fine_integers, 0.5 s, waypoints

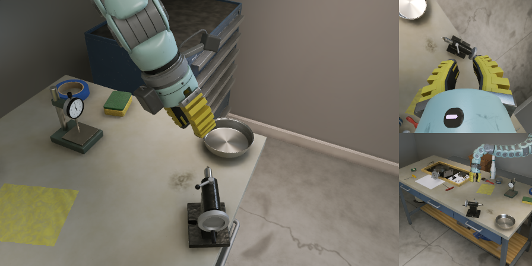R 691 -257 302, 38 18 -91, 85 -45 27, 28. Camera 850 -640 643, -27 70 -66, 92 40 5
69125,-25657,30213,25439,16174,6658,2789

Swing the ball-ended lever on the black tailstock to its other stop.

69888,-25134,16195,25502,16054,6646,2633
